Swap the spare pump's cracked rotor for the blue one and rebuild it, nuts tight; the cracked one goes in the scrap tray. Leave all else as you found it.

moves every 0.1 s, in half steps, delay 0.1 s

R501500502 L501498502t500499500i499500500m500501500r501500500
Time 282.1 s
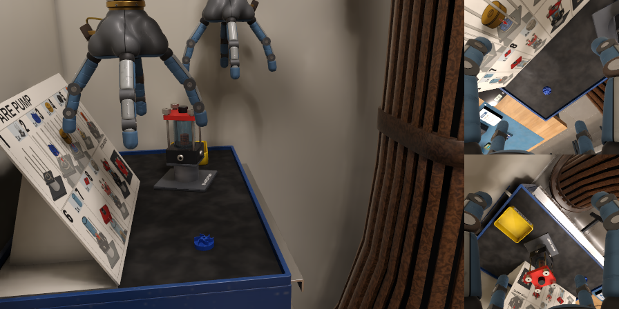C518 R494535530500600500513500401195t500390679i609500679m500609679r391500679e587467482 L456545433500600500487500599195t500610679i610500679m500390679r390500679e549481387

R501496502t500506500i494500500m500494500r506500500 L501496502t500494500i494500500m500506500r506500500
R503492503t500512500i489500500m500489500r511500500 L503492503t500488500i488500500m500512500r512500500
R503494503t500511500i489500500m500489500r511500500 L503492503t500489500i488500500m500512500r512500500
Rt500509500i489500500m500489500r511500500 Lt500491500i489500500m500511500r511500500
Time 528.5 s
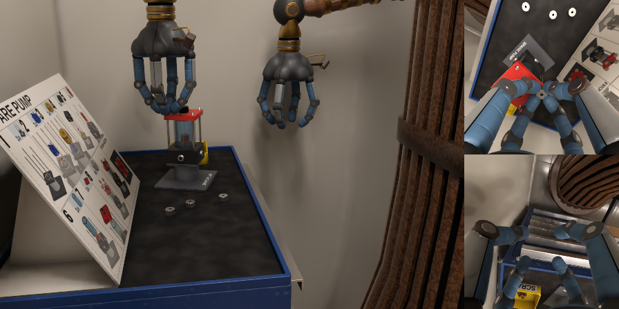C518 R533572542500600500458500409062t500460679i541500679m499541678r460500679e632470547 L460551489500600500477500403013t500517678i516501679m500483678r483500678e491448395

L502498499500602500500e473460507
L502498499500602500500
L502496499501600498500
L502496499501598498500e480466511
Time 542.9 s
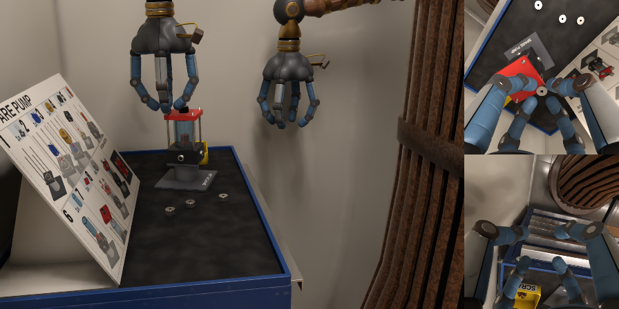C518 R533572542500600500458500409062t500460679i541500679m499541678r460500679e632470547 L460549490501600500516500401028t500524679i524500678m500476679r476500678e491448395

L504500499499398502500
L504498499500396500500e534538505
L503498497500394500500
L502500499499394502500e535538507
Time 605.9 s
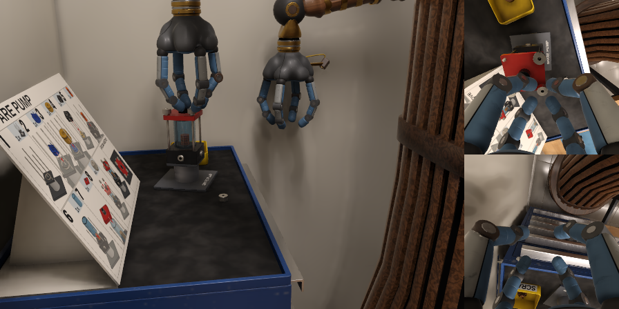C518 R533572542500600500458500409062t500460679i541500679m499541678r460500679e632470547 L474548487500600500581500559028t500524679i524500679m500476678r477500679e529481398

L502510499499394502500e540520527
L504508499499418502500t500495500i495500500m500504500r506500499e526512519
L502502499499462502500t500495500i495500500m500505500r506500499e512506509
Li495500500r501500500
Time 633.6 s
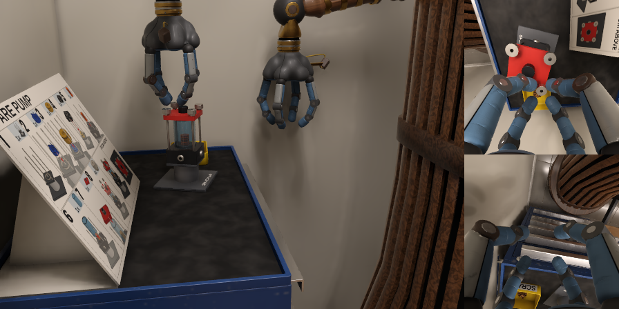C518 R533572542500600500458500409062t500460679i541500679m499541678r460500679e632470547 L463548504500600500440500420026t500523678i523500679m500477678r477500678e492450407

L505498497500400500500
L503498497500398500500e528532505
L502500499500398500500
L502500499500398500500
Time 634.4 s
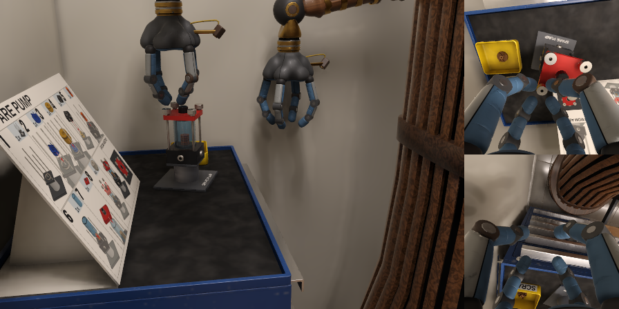C518 R533572542500600500458500409062t500460679i541500679m499541678r460500679e632470547 L463548504500600500580500440027t500523678i523500679m500476679r477500678e506465410

L503498497499394502500
L502498499499394502500
L504500499499392502500e530522518
L502500499499392502500
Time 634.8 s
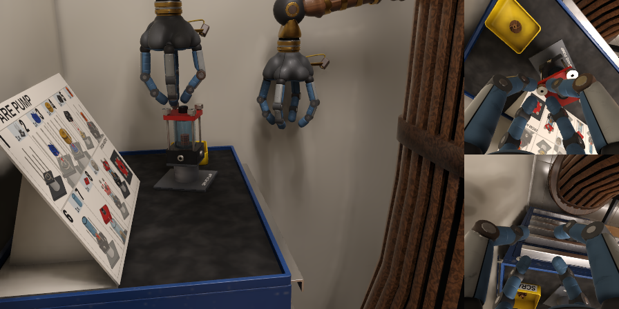C518 R533572542500600500458500409062t500460679i541500679m499541678r460500679e632470547 L463548504500600500598500518027t500523678i523500679m500476679r477500678e513471413

L502500499499396502500
L503502497500398500500e526516517
L502504499500398500500t500496500i495500500m500506499r504500500
L502506499499398502500
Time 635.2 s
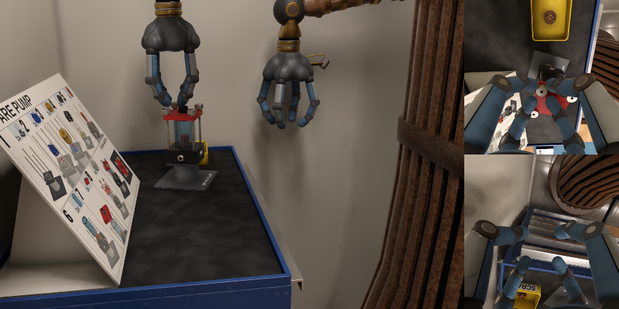C518 R533572542500600500458500409062t500460679i541500679m499541678r460500679e632470547 L463549504501600500556500583027t500523678i523500679m500476679r477500678e520475417

L505508497499412502500t500496501i495500500m500506500r504500500e521512514
L502504499499450502500t500496501i495500500m500505500r505500500e507504504
Lt500496500i495500500m500499500
Lt500494500i495500500r505500500
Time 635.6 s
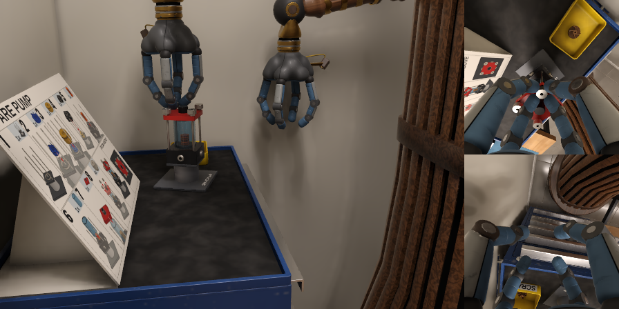C518 R533572542500600500458500409062t500460679i541500679m499541678r460500679e632470547 L463550504500600500507500600017t500518679i518500679m500482680r481500679e524477419

Lt500497498i495500497m500506497r504500497
L503500497500514500500t500494496i491500494m500513494r509500494
L503500497500552500500t500492494i487501491m500517492r513500491
L502498499502588501500t500493496i490500494m500512495r510500495
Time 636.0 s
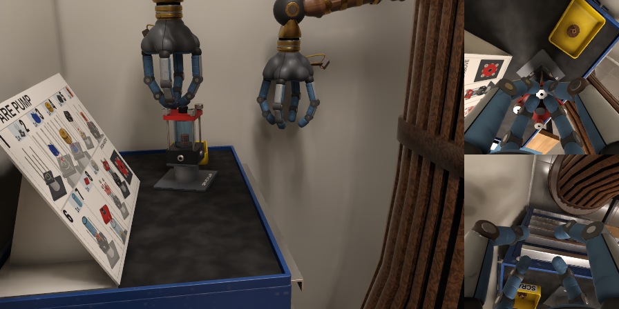C518 R533572542500600500458500409062t500459679i541500679m499541678r460500679e632470547 L463550504500600500517500599014t500517679i517500679m500483678r482500678e524477419

L502498499502600501500t500492496i489500494m500512494r511500494e474484483
L502496499500602500500t500491495i488499493m499513493r512500494
L502498499500604500500i486499492m500515491r514500492
L502498499500606500500t500490494m499515492e467480485
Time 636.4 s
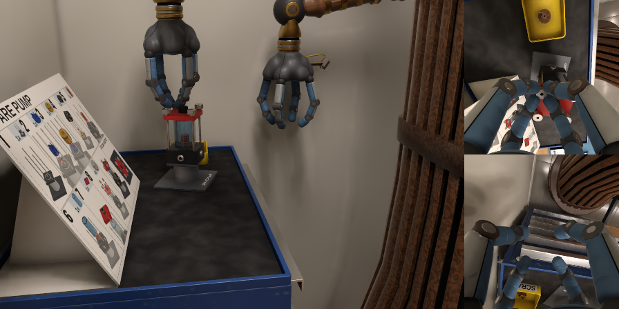C518 R533572542500600500458500409062t500460679i541500679m499541678r460500679e632470547 L463550504500600500580501560014t500517679i516500678m500483679r483500678e519475416

L502496499500606500500
L502496499501606498500
L502498499501606498500e462470486
L502498499500606500500
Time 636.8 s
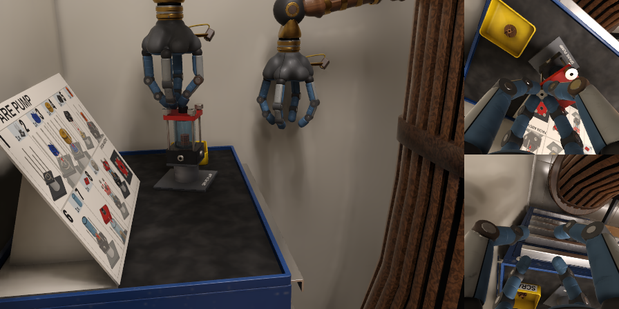C518 R533572542500600500458500409062t500460679i541500679m499541678r460500679e632470547 L463551504500600500599500483013t500517678i516500678m500484678r483500678e513471413

L502496499500606500500
L502496499501606498500e463466490
L501496498501606498500
L501498498500606500500
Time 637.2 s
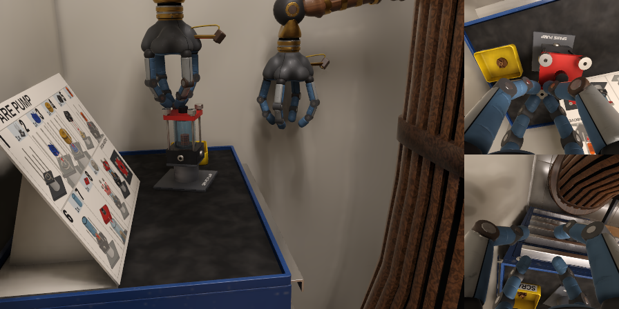C518 R533572542500600500458500409062t500460679i541500679m499541678r460500679e632470547 L463551504500600500555500417013t500517678i516500678m500484678r483500678e505464410

L502498499500604500500e466464497
L501496498500602500500
L501496498500602500500
L501496498500602500500e468464502
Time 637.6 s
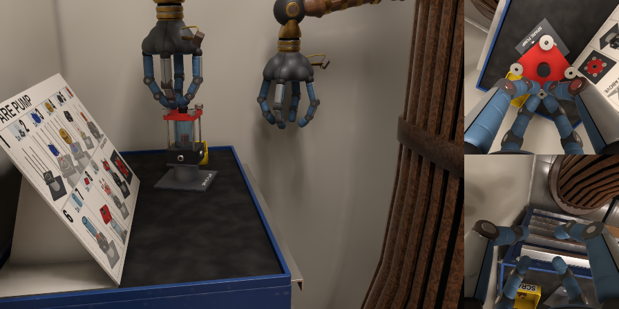C518 R533572542500600500458500409062t500460679i541500679m499541678r460500679e632470547 L463551504500600500479500402013t500517678i516500678m500484678r483500678e498456408

L501496498500602500500
L501498498500602500500
L502498499500602500500e475464508
L502496499500602500500
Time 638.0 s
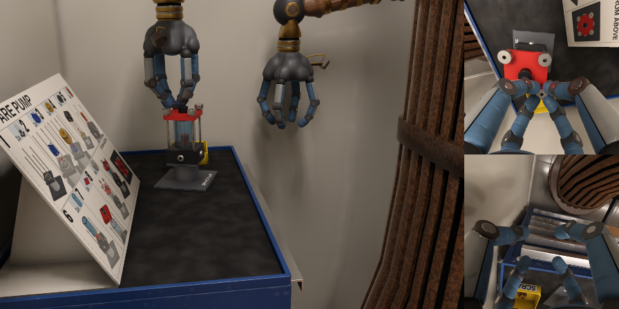C518 R533572542500600500458500409062t500460679i541500679m499541678r460500679e632470547 L463551504500600500416500445013t500517678i516500678m500484679r483500678e492449408

L501496498500600500500
L500498500500598500500
L502496501500598500500t500494497i491500495m500510495r509500496e480468511
L502496499502598501500t500499499i498500499m500502499r502500499
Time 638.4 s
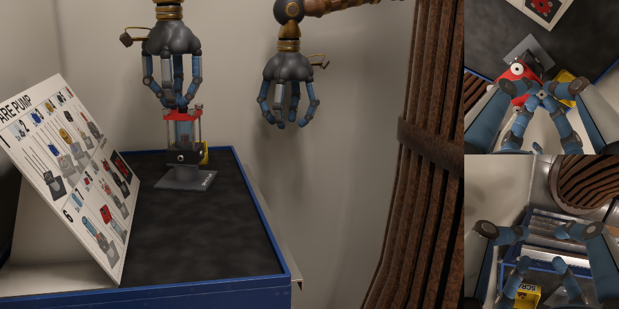C518 R533572542500600500458500409062t500460679i541500679m499541678r460500679e632470547 L463551504500600500402500518013t500517678i516500678m500484679r483499678e487442410

L502498499502592501500t500501500i501500500m500500499r500500499
L502494499500530500500t500501500m500499500r499500500e492486506
L502490499500452500500t500501500i501500500m500499500r499500500
L502488499500412500500t500502500i502500500m500498500r498500500
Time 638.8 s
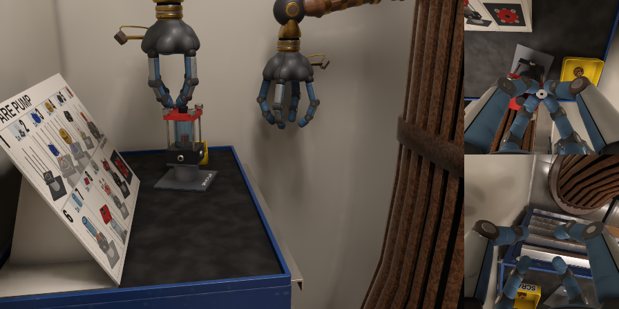C518 R533572542500600500458500409062t500460679i541500679m499541678r460500679e632470547 L463550504500600500416500554017t500518679i518500679m501481679r481500678e484437411

L502490499500402500500t500504500i504500500m500496500r496500500
L504494499500400500500r497500500e516526496
L503498497500400500500t500503500i504500500m500496500
L502498499499400502500r498500501
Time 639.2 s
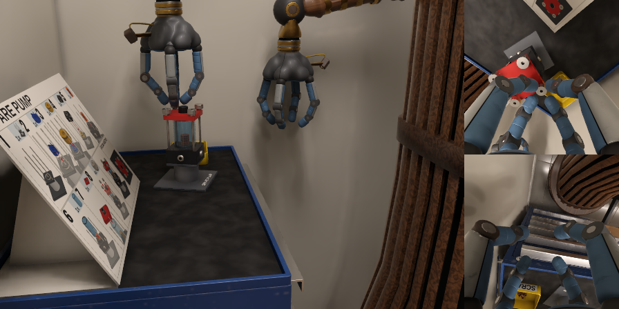C518 R533572542500600500458500409062t500460679i541500679m499541678r460500679e632470547 L463548504500600500402500482024t500522679i521500679m501478679r478500678e487443409

L502500499499398502500e521532497
L502498499500398500500t500501500
L502498499500398500500m499500500
L505500497500398500500e526532503
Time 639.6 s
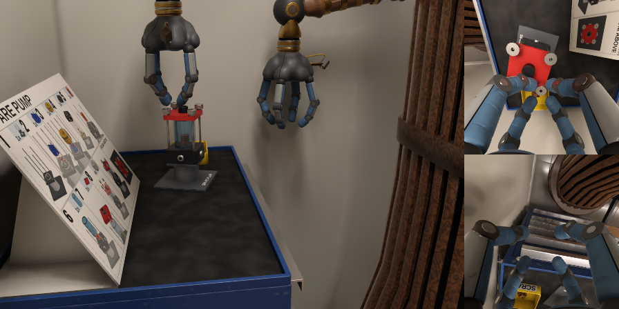C518 R533572542500600500458500409062t500460679i541500679m499541678r460500679e632470547 L462548504500600500443500418027t500523679i523500679m501476679r477500679e492450408

L503500497500398500500
L502498499499398502500
L504498499499398502500e529532508
L502498499500398500500
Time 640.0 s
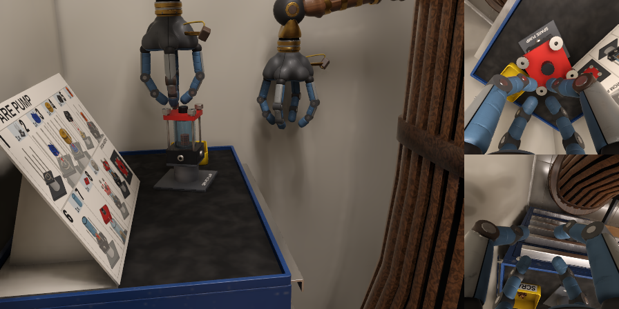C518 R533572542500600500458500409062t500460679i541500679m499541678r460500679e632470547 L463548504500600500517500401028t500524679i523500679m500476679r477500679e499458408

L502500499500396500500
L504500499499394502500e532530511
L503498497499394502500
L501498496500394500500
